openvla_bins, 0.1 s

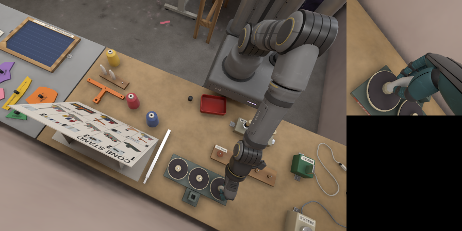R 189 270 640, -5 34 94, -27 90 -34, 11, tips 13 28 104, 18 52 106, 3 50 105. Base. Camera 761, 5 -36 -93

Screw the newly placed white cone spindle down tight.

128 128 128 126 137 153 0 128 128 128 128 128 128 128 128 128 128 128 128
